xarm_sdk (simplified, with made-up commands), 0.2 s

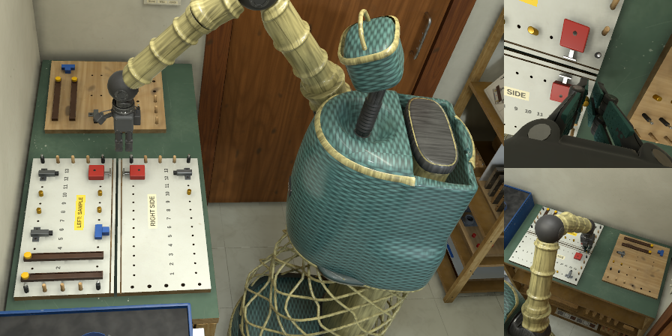R 701 -150 100, 0 -1 -100, 15 -99 1, 11. Base. Camera 479 1203 1472, -9 -69 -72, -99 -1 14
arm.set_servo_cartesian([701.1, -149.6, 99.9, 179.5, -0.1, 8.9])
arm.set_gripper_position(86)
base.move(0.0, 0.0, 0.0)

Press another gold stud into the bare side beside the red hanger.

arm.set_servo_cartesian([688.7, -96.7, 99.7, 179.9, 0.0, 8.9])
arm.set_gripper_position(0)
